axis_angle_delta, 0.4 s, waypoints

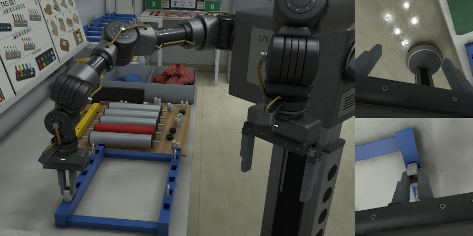R 667 -269 73, 2 1 -100, 66 -75 0, 15. L 564 287 333, 0 0 -100, 0 -100 0, 110. Base. Camera 1097 598 691, -64 -66 -39, -73 68 3

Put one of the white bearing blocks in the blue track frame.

right position: 0.0 0.0 -1.7; rotation: 0.61 -0.74 0.28 0.1; gripper: 0.0
left position: 0.0 0.0 0.0
base: 0.0 0.0 0.0
